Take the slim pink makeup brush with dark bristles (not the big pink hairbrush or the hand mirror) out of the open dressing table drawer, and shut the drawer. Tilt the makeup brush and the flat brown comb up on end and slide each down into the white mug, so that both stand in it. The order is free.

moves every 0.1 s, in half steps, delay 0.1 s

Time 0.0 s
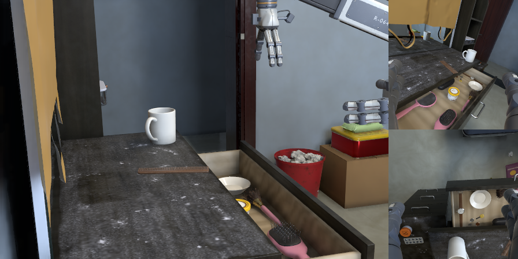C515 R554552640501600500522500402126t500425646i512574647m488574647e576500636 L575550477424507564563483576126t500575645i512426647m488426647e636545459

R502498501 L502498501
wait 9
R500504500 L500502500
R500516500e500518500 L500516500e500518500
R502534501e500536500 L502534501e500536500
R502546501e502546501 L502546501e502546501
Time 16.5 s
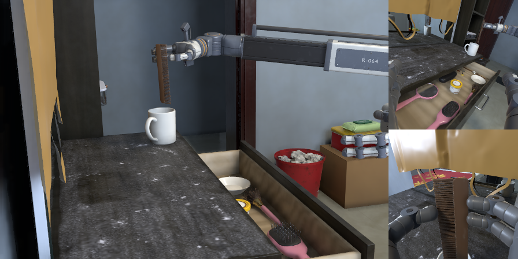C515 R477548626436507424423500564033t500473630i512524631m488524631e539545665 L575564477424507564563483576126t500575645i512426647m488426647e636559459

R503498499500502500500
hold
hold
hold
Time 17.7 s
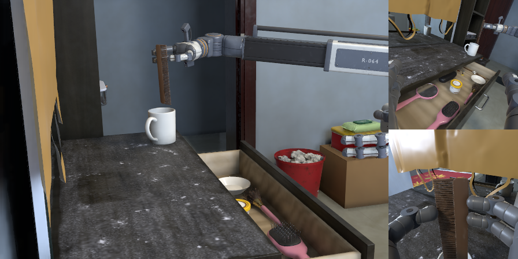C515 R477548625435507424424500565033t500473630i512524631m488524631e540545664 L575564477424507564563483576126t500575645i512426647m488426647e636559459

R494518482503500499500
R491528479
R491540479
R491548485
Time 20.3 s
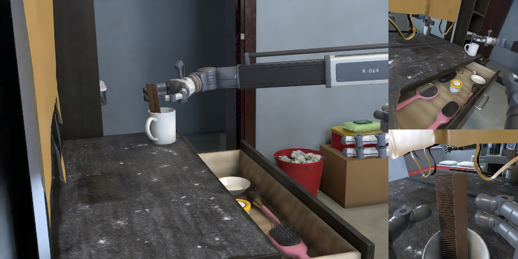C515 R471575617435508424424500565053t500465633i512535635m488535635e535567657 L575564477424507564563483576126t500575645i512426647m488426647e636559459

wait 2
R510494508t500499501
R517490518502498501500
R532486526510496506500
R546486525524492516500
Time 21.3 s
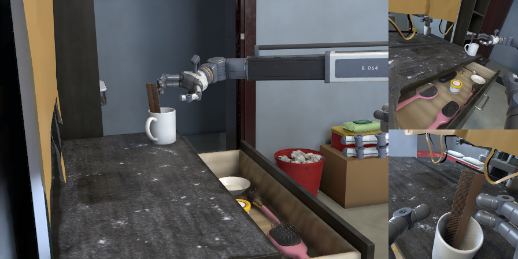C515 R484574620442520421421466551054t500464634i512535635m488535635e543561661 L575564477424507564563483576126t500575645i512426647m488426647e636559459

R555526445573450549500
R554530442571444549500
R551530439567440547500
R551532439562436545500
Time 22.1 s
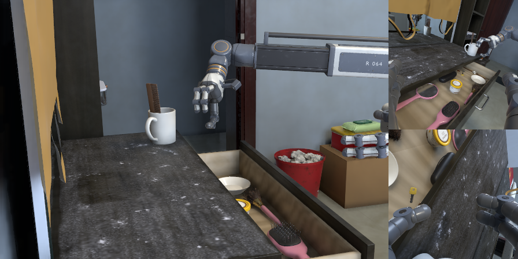C515 R507588596479567429477426437054t500464634i512535635m488535635e545549637 L575564477424507564563483576126t500575645i512426647m488426647e636559459

R546536437543414531500
R546536437541412528500
R543538438538410522500
R541540437536408517500
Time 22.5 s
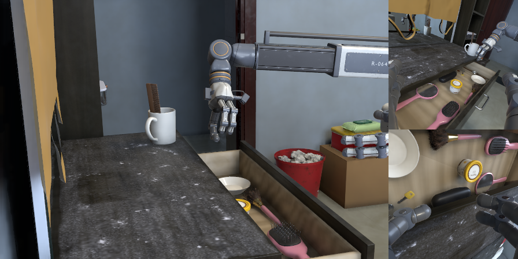C515 R517597584500585447539451422054t500464634i512535635m488535635e542547617 L575564477424507564563483576126t500575645i512426647m488426647e636559459

R541542437531406513500
R541544437529404508500
R537548442530404501500
R533554447528408496500
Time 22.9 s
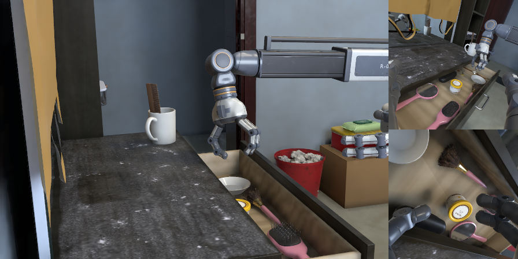C515 R527607571518595476587473458054t500464634i512535635m488535635e540549592 L575564477424507564563483576126t500575645i512426647m488426647e636559459

R526560459522424494500
R517566470516442492500
R506566485509466495500
R499562493503486497500
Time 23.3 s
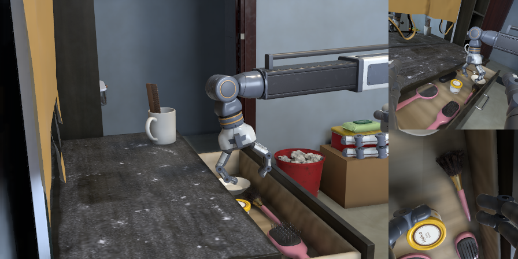C515 R532620563528596505596472508054t500464634i512535635m488535635e538560569 L575564477424507564563483576126t500575645i512426647m488426647e636559459

R498548499
R498530499
R499512502499500502500
hold
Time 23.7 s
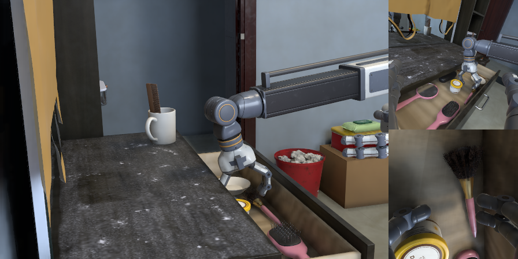C515 R532631562529595509595470513054t500464634i512535635m488535635e537570566 L575564477424507564563483576126t500575645i512426647m488426647e636559459

hold
hold
Rt500511504i500497504m500497504
R502498501t500510505
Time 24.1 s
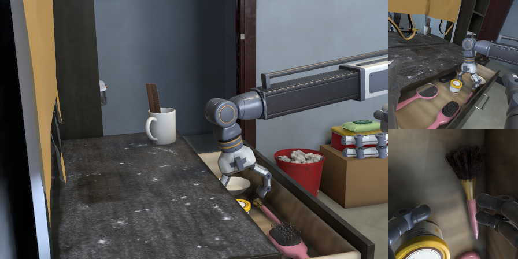C515 R532631562528596509595471513054t500464634i512535635m488535635e537570566 L575564477424507564563483576126t500575645i512426647m488426647e636559459

Rt500513503i500498504m500498504
Rt500516500i500502503m500502503
Rt500517498i500505503m500504503
Rt500516498i500505503m500505503
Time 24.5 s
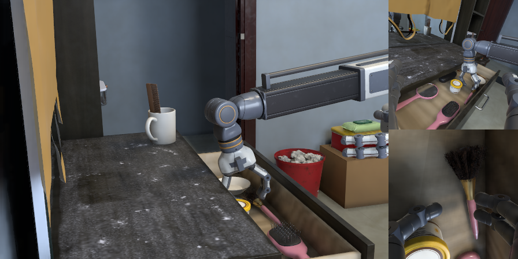C515 R532632562528596509595471513037t500480638i512535640m488535640e537570566 L575564477424507564563483576126t500575645i512426647m488426647e636559459

Rt500516498i500505503m500505503
Rt500513499i500505503m500505503
Rt500512499i500506502m500505502
Rt500511498i500506502m500506502
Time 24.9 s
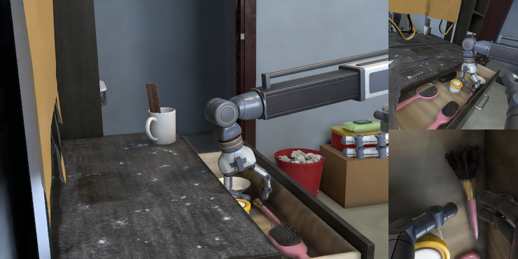C515 R532632562528596509595471513026t500498637i512541644m488541644e537570566 L575564477424507564563483576126t500575645i512426647m488426647e636559459

Ri500506502m500506502
Rt500505499i500506502m500506502
Ri500505502m500506502
R502502505i500503501
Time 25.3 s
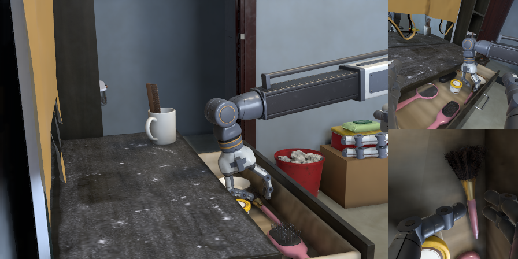C515 R532632562528596509595471513024t500507635i512549646m488548646e537570566 L575564477424507564563483576126t500575645i512426647m488426647e636559459

R502508510500498500500
R504516512
R504520510
R503520508
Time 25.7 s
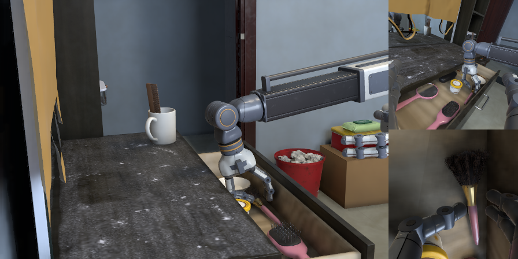C515 R532634564528595509595471514026t500508635i512551647m488551647e538572567 L575564477424507564563483576126t500575645i512426647m488426647e636559459

R503518503
R504516502
R504512502
R502506501
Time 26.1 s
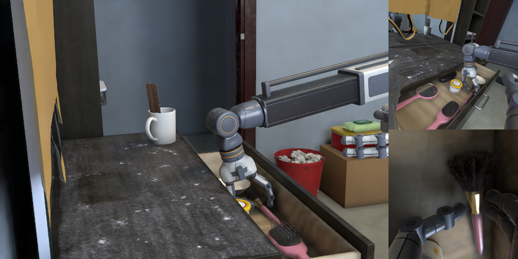C515 R533639564528595509595471514026t500508635i512551647m488551647e538576568 L575564477424507564563483576126t500575645i512426647m488426647e636559459

hold
hold
hold
Ri500482500m500481500
Ri500483500m500482500
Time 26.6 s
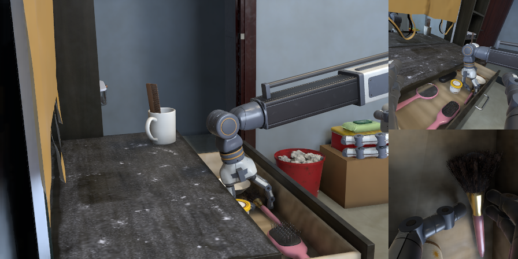C515 R533639564528595509595471514026t500508635i512551647m488551647e538577568 L575564477424507564563483576126t500575645i512426647m488426647e636559459

Ri500483500m500483500
Ri500486500m500486500
Rt500499501i500486500m500486500
Rt500498502i500485499m500485499
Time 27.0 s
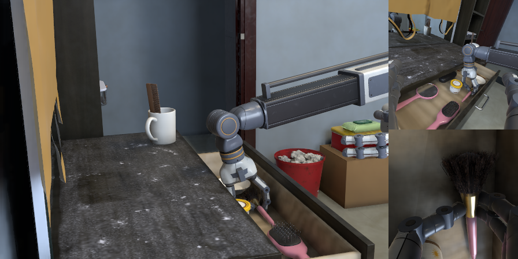C515 R533639564528595509595471514010t500507636i512534648m488534648e538577568 L575564477424507564563483576126t500575645i512426647m488426647e636559459

Rt500501499i500485498m500483497
Rt500506494
Rt500508494
Rt500510492
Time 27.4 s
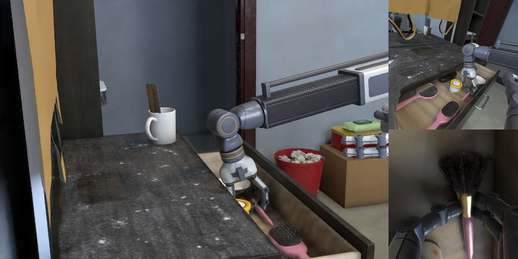C515 R533639564529595509594470514009t500503637i512530648m488529648e538577568 L575564477424507564563483576126t500575645i512426647m488426647e636559459

hold
hold
R501496503
R499488502t500504500
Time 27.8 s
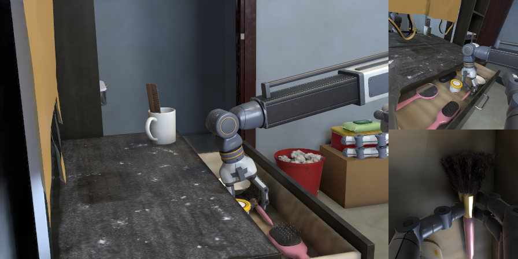C515 R533639564529595509594470514008t500505635i512531649m488529648e538577568 L575564477424507564563483576126t500575645i512426647m488426647e636559459

R497470501t500505501
R496452500499504502500
R491434505494518504500t500508497m500488497
R486422512486536507500t500509496
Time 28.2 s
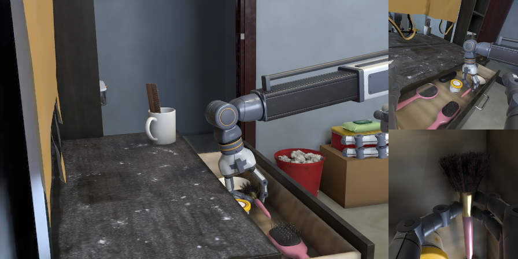C515 R532632564528596507595471512010t500503639i512531649m488529648e538572568 L575564477424507564563483576126t500575645i512426647m488426647e636559459

R481414520479560509500t500509496
R478412528475578509500
R477412536470588505500
R475412539465592501500
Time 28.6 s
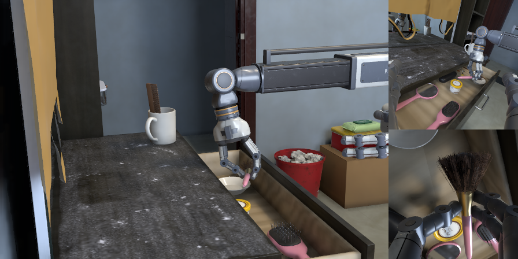C515 R527614568519596481593476471010t500502641i512531649m488529648e539557583 L575564477424507564563483576126t500575645i512426647m488426647e636559459

R472412541461592495500
R472414542459590490500
R469416543457588482500
R468416545455586477500
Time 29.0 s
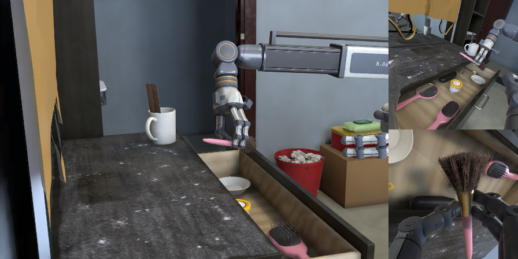C515 R520596575499586449555457428010t500502641i512531649m488529648e545546607 L575564477424507564563483576126t500575645i512426647m488426647e636559459

R468420547451582473500
R467422549448578470500
R464426550445572464500
R462428551441568460500
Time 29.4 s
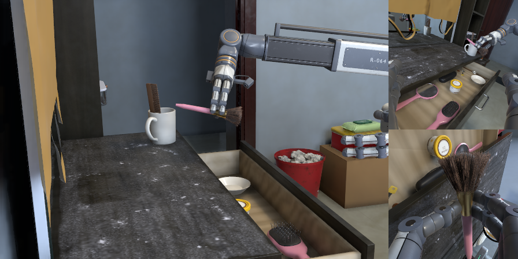C515 R512579585478566428498426433010t500502641i512531649m488529648e550542626 L575564477424507564563483576126t500575645i512426647m488426647e636559459

R458432554437564459500
R457436558434560455500
R454442559430554454500
R453448561429550451500
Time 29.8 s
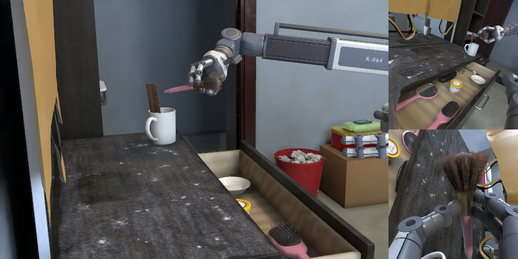C515 R502564596459540418450415484010t500502641i512531648m488529648e552542640 L575564477424507564563483576126t500575645i512426647m488426647e636559459

R451458562426544450500
R450464564424538449500
R451476560427532452500
R456486553431526457500
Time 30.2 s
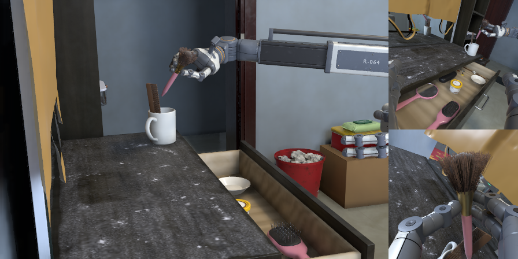C515 R491556609443514419427447542010t500502641i512531648m488529648e550547652 L575564477424507564563483576126t500575645i512426647m488426647e636559459

R468496541447518467500
R479500526465510479500
R491498511483506489500
hold
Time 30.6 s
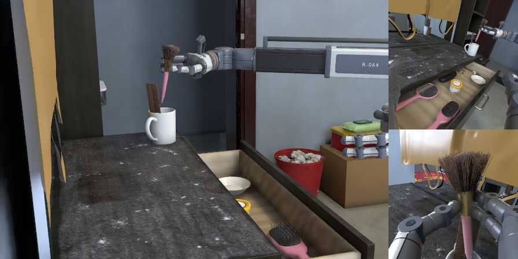C515 R484555616436501423425482563010t500502641i512531648m488529648e548554657 L575564477424507564563483576126t500575645i512426647m488426647e636559459

hold
hold
R501508503499500497500
R502518505496500494500
R500534504
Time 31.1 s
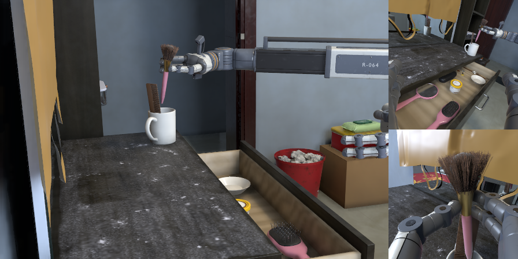C515 R484555617435501424425484564010t500502641i512531648m488529648e548555657 L575564477424507564563483576126t500575645i512426647m488426647e636559459

R499546502497500497500
R496556498
R497558497
R497560497
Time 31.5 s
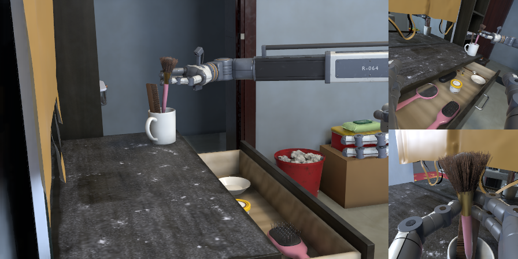C515 R484565617435501424425488564010t500502641i512531648m488529648e547563657 L575564477424507564563483576126t500575645i512426647m488426647e636559459

R499556497
R499546497
R499536497
R499524497
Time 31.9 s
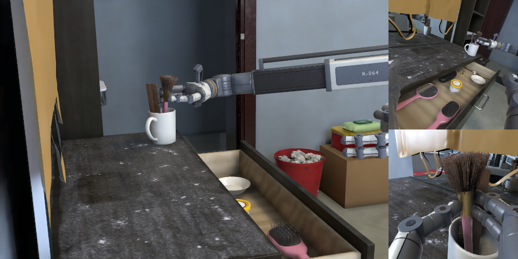C515 R483577616435501424425487564010t500502641i512531648m488529648e546573656 L575564477424507564563483576126t500575645i512426647m488426647e636559459

R501514498
hold
hold
hold
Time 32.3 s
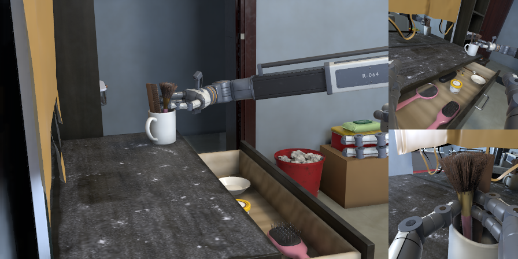C515 R483581616435501424424487564010t500502641i512531648m488529648e546576656 L575564477424507564563483576126t500575645i512426647m488426647e636559459

Rt500506497i500491498m500491498
Rt500486507i500504502m500504502
Rt500457512i500524503m500520503
Rt500434507i500535500m500539500
Rt500438499i500538496m500541497
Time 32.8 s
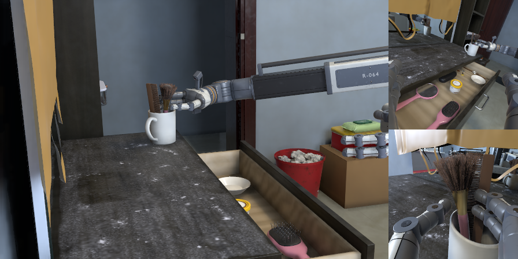C515 R483581616435501424424487564045t500479651i512542652m488539651e546576656 L575564477424507564563483576126t500575645i512426647m488426647e636559459

Rt500459493
Rt500480493
Rt500492497
hold
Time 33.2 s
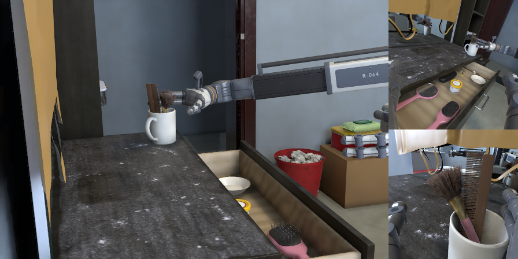C515 R483581616435501424424487564126t500427646i512573647m488573647e546576656 L575564477424507564563483576126t500575645i512426647m488426647e636559459

Rt500499500i500499500m500500499
R505496504t500512500i500491500m500491500
R512490514i500488500m500488500
R523482527t500511500i500489500m500489500
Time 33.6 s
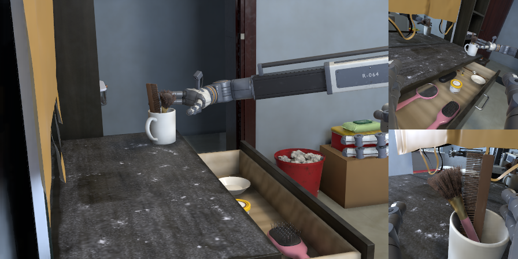C515 R483581617435501424424488564120t500431646i512568647m488569647e546576656 L575564477424507564563483576126t500575645i512426647m488426647e636559459

R536474539t500507499i500490499m500490499
R547470543503496503500t500506499i500489499m500490499
R559472540508492508500t500506500i500489500m500489500
R573480523514484514500t500506500i500488500m500488500
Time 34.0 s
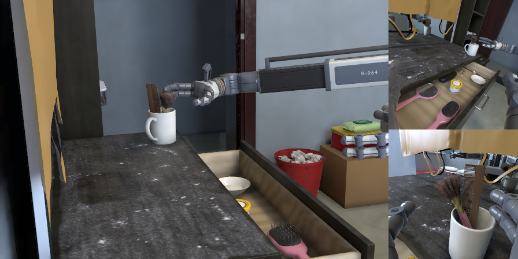C515 R491576624436501423424485563096t500441646i512554646m488555646e552572662 L575564477424507564563483576126t500575645i512426647m488426647e636559459

R588492497521474524500t500507500i500494500m500489500
R595506470528468531500t500508500i500495500m500495500
R596520451531466535500t500508500i500496500m500496500
R594530441531464535500t500502500i500499500m500499500
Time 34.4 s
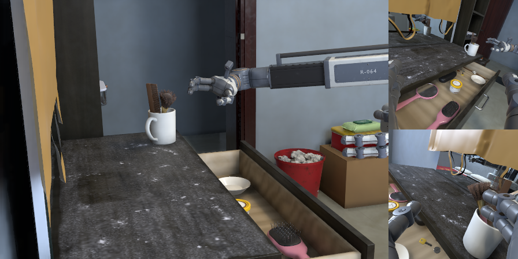C515 R510576622451505413419462544079t500449646i512546646m488545647e562570667 L575564477424507564563483576126t500575645i512426647m488426647e636559459

R591536436531462535500t500504500i500493500m500492500
R588542434534462533500t500501500i500499500m500499500
R584548433534462533500t500504500
R582554432532462533500t500506500i500496500m500497500
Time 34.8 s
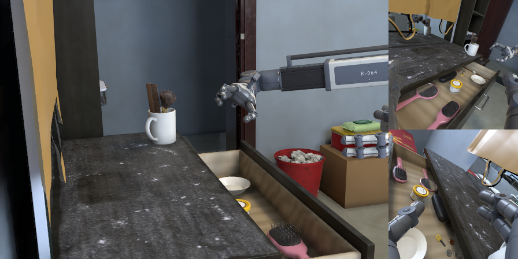C515 R530584609472516405425435511071t500453646i512542647m488541647e569571660 L575564477424507564563483576126t500575645i512426647m488426647e636559459

R579560433532464533500t500514499i500490499m500490499
R576562436531464535500t500501500i500501500m500501500
R573564437531464535500
R571568438532464533500
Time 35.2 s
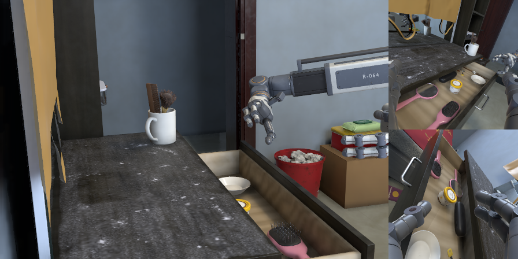C515 R547598595491533406445420477060t500461645i512538646m488537646e575573648 L575564477424507564563483576126t500575645i512426647m488426647e636559459

R569572438534464533500
R564576440534464533500
R561578441532464533500m500501500
R559580442532466533500
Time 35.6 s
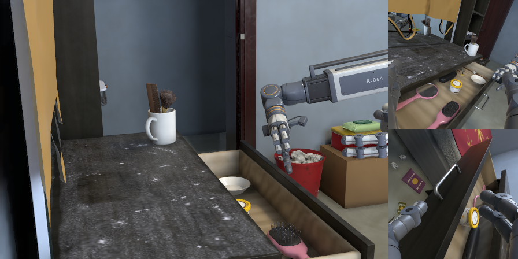C515 R561615583503553416475419447069t500456646i512543647m488542647e582576634 L575564477424507564563483576126t500575645i512426647m488426647e636559459

R554584442532466533500
R542580450530468532500
R523570460525472528500
R509548473518482518500
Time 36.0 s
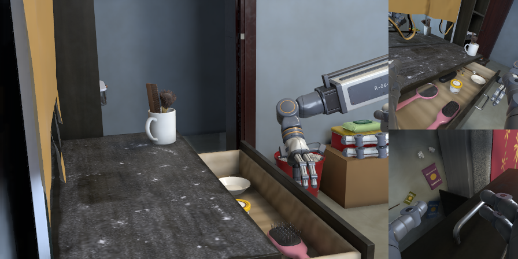C515 R571633572507572431509430429069t500456646i512543647m488543647e590581618 L575564477424507564563483576126t500575645i512426647m488426647e636559459

R498526484511490509500
R494508493505496504500
hold
hold
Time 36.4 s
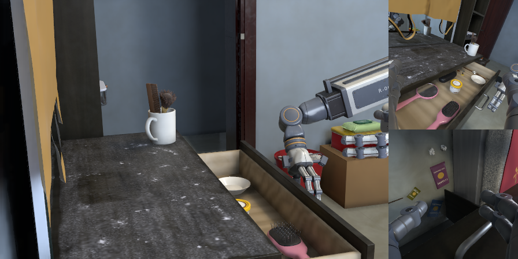C515 R571638569507577436519436425069t500456646i512543647m488543647e590584611 L575564477424507564563483576126t500575645i512426647m488426647e636559459

R500498500
R496498500
R490498498
R476496496501502503500
R464496494502502505500
